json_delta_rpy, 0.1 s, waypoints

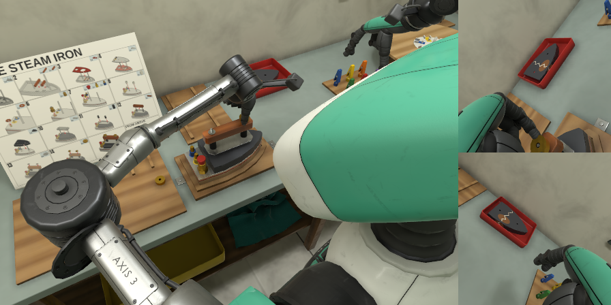R 380 -419 242, 1 0 -100, 98 -20 1, 96, tips 15 -12 123, 24 106 124, 6 106 125, -10 40 66, -21 39 59. L 501 -138 150, 4 -3 -100, -79 61 -5, 8, tips 14 -31 123, 16 -63 125, 7 -45 63, -10 -43 56, -22 -41 51. Base. Camera 73 240 655, 53 -40 -75, -63 -78 -2

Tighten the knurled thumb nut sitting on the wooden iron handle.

{"right": {"position": {"x": 0.7, "y": 0.4, "z": -0.5}, "thumb": {"thumb_x": 0.7, "thumb_y": -0.7, "thumb_z": 0.2}, "middle": {"middle_x": 0.0, "middle_y": 0.1, "middle_z": 0.0}, "ring": {"ring_x": -0.1, "ring_y": 0.0, "ring_z": -0.1}, "little": {"little_x": 0.2, "little_y": -0.1, "little_z": 0.0}}, "left": {"position": {"x": 0.6, "y": 1.2, "z": -0.3}, "rotation": {"roll": -0.2, "pitch": -0.2, "yaw": 0.4}, "grip": 0.00, "thumb": {"thumb_x": 1.3, "thumb_y": -38.9, "thumb_z": -19.9}, "index": {"index_x": 7.5, "index_y": 40.3, "index_z": -23.1}, "middle": {"middle_x": 0.0, "middle_y": 0.0, "middle_z": -0.1}, "ring": {"ring_x": -0.1, "ring_y": -0.2, "ring_z": -0.4}, "little": {"little_x": 0.4, "little_y": 0.0, "little_z": 0.1}}}
